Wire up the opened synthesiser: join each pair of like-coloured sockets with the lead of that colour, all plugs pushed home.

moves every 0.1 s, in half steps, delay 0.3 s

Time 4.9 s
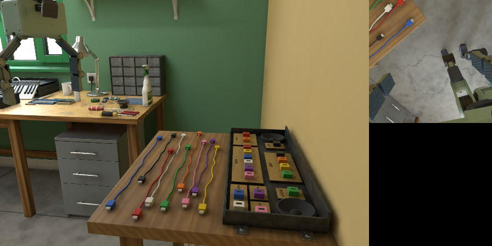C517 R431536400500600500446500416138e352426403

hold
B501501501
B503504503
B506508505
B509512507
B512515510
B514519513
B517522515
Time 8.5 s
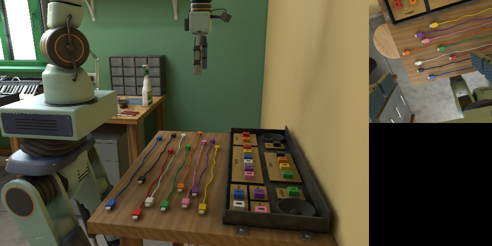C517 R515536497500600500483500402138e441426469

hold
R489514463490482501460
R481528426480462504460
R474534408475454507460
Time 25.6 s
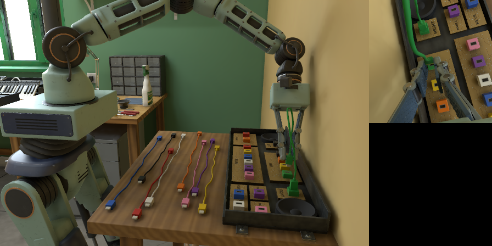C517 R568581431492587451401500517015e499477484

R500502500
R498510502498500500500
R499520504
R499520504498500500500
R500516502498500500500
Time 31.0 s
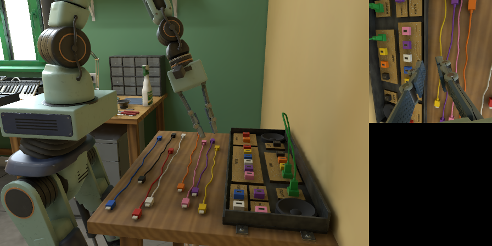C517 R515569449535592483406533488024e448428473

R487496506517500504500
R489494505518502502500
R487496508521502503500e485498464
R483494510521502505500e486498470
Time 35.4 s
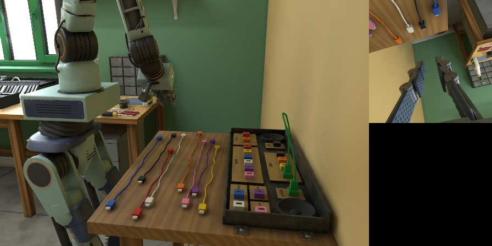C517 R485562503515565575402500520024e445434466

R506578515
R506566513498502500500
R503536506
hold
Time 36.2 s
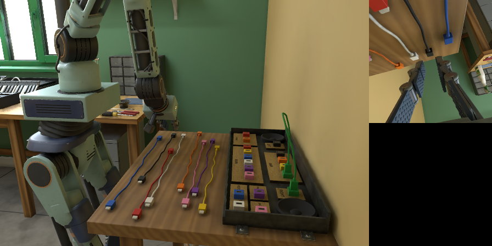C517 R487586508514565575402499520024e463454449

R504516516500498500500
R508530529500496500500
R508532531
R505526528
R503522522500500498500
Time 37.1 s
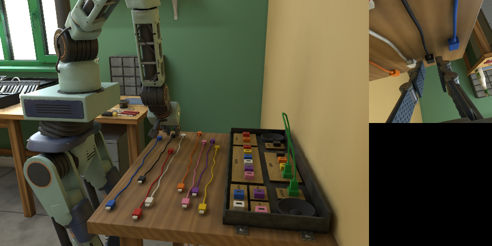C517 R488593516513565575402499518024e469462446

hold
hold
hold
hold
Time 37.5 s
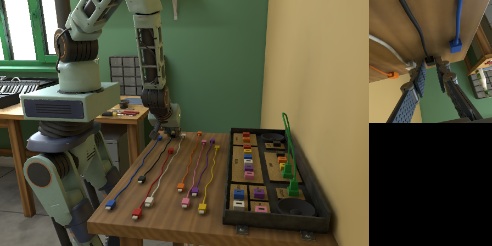C517 R488595517513565575402500518016e470464446

hold
hold
R500476500484500504500
R502452498469500506500
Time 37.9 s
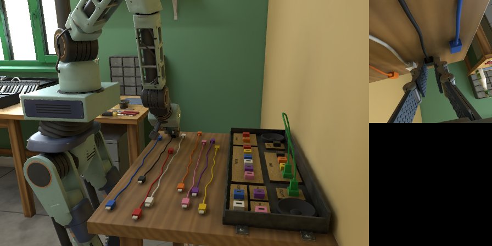C517 R488595517513565575402500518015e470464446

R510438497455498508500
R525440493449498508500
R553458485451500508500
R574476479455500508500
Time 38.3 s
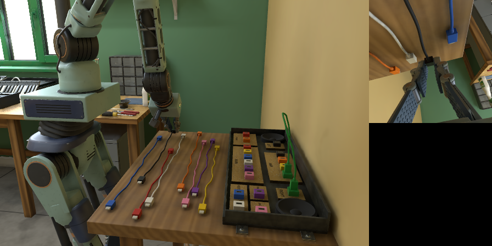C517 R489588516511576564402499518015e467453455

R589488473459500509500
R593492470459500507500
R593496470456500506500
R595496470454502506500
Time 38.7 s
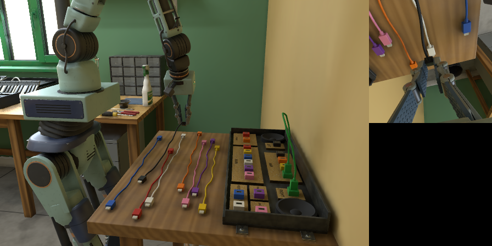C517 R502580512506594534401500517015e459435487

R599496467455502508500
R598498465455500508500
R596498464454500506500
R596496466454500506500
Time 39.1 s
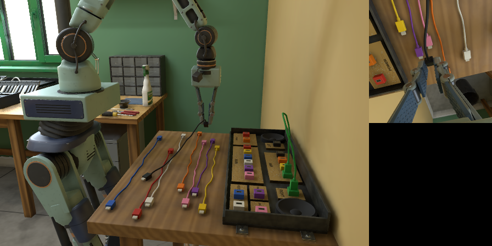C517 R522578505500600503401500517015e465439507

R595498468456500506500
R596498466457500507500
R594498464457500507500
R596500464457500507500
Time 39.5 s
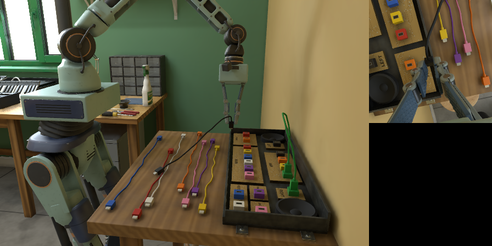C517 R544576498495595471401500517015e476453525

R589512471464500505500
R577524474476498503500
R562526478486498502500
R548522484
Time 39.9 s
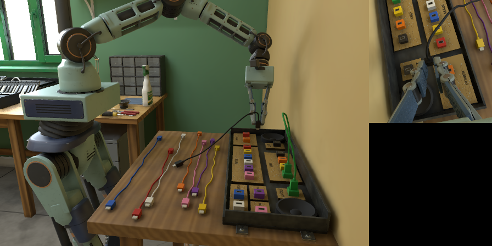C517 R565575492490581443401500517015e490478534

R529514490
hold
hold
hold
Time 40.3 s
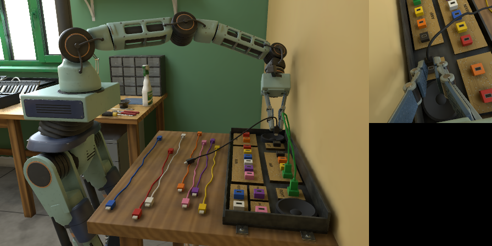C517 R577580489489576435401500516015e500502527

hold
hold
hold
R500512500498500500500
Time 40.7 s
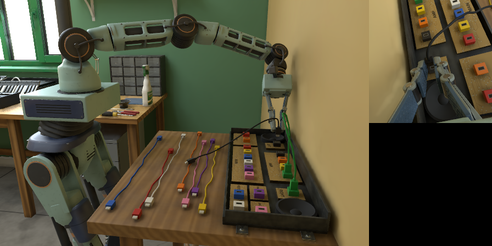C517 R578580488490576436401500516015e500504526

R500522500496502502500
R500524500
R500520500498500500500
R500514502
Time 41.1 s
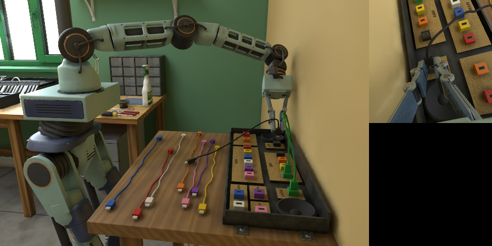C517 R578581488489575435401500516015e500505526

R500514502
R500514500
R500520500
R500526500
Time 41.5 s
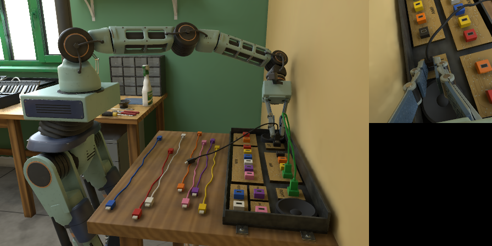C517 R578585489489574434401500516015e501511524

R502532500
R502538500
R500542498
R499538494
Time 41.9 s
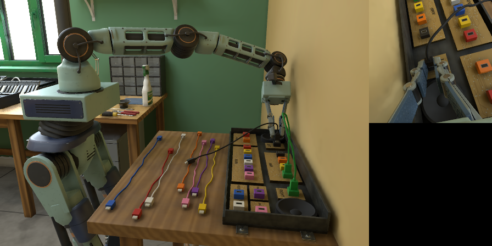C517 R578585489489573432401500516015e501513524

hold
hold
hold
hold
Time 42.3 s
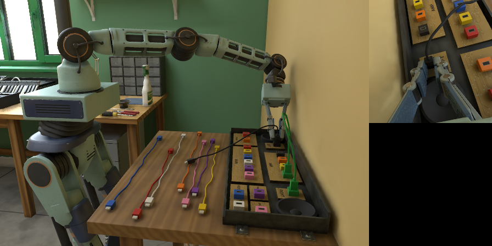C517 R578588489489573433401500516015e502515524

hold
hold
R499520496
R499516496
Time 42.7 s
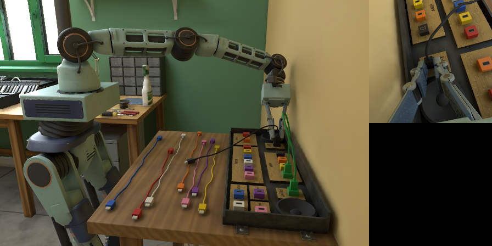C517 R578588489489573433401500516015e502515524

R499510496
R499506496504500501510
R500506498502500502509
R500504498
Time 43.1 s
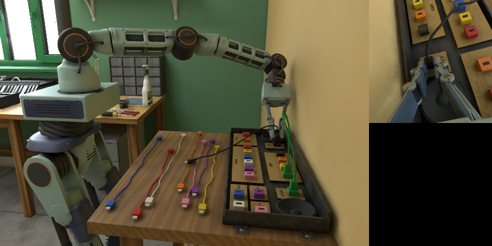C517 R578588489489574433401500516015e501514524

hold
R500496500500500498500
R501484504499498494500
R501468510499496490500
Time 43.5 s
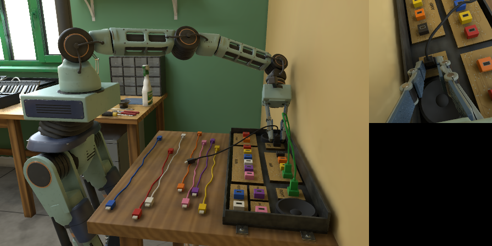C517 R578588489488574434401499516024e502514524

R500460514498494488500
R496462515498492486500
R492466515499486480500
R486468516499482474500
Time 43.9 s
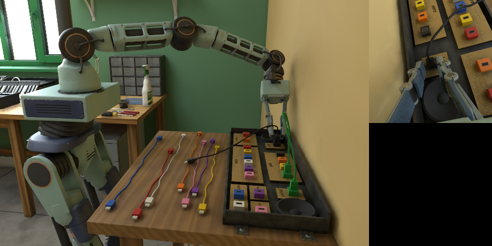C517 R578584490494574433401504514024e500506528

R478474515498480472500
R460480515499480478500
R436484516500480486500
R417490516499482492500
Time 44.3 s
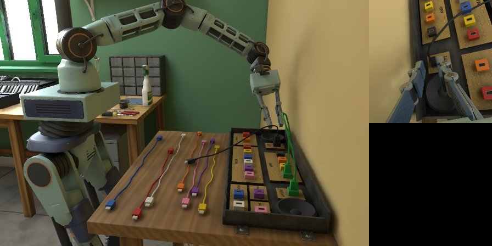C517 R576576493513573433402521503024e490487541

R413494515500486498500
R413496515498490502500
R413496513498490502500
R413496513498490502500e432464523
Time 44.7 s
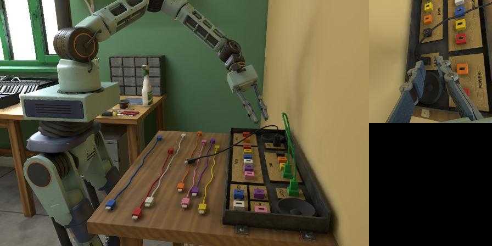C517 R562573496531571437406531489024e473472553

R413496513498490502500
R420494502496482519500
R428492487491472541500
R450492468490464564500
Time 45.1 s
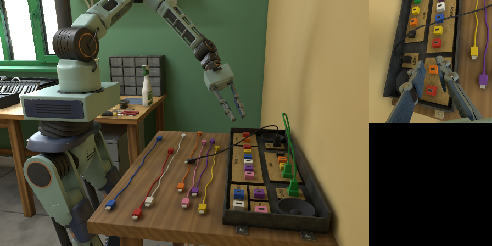C517 R543571500536571439407531481024e458463559

R472492455490458578500
R486490451494456583500
R488488451499456585500
R486490451504456582500
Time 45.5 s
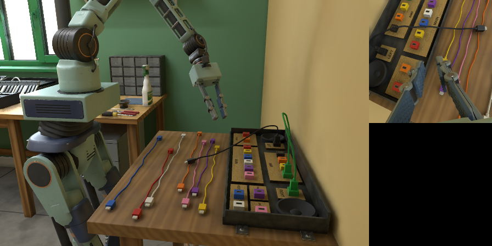C517 R529570496524578442409497459024e453451551

R484490452511452583500
R484492452516454581500
R484492450520454580500
R484494452526454577500
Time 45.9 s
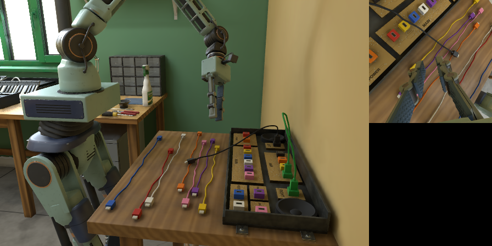C517 R526568486492583445445450433024e468447529

R484496452530454577500
R482510454536456574500
R478530454540458574500
R477554463536466558500
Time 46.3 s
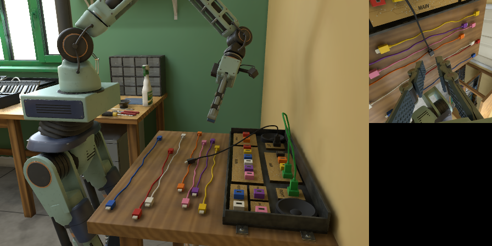C517 R522567475462578451504448415024e480453514

R476576473532472544500
R482574484524480527500
R489560489516486516500
R493534495509492507500
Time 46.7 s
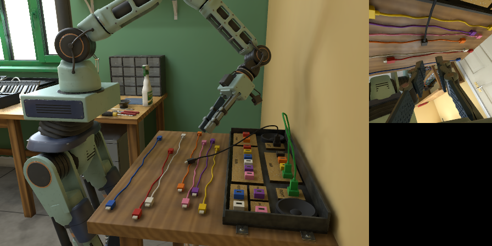C517 R517575467439566457546485412024e493468502

R498512498
hold
hold
R489504493499516494503
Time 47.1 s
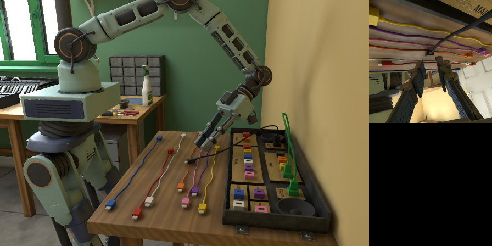C517 R515586465435563458554500416024e498478498

R478508483499532490500
R473510475498540488500
R471512477497542490500
R476518483497532494500
